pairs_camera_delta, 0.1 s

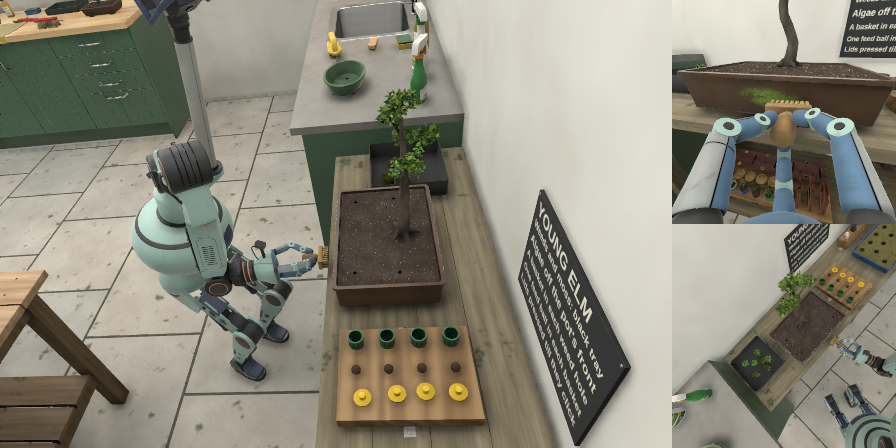R -72 93 1188, 98 -22 4, 22 93 -30, 20, tips 0 -16 146, 16 10 146, -16 9 147. Base. Camera 911, -12 -73 -68

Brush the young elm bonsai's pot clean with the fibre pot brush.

position x=+2 y=+2 z=+2 rotation rx=+1.2 ry=+0.8 rz=-0.1 grip=-14 thumb thumb_x=+0 thumb_y=+18 thumb_z=-9 index index_x=-24 index_y=-12 index_z=-15 middle middle_x=+23 middle_y=-13 middle_z=-15
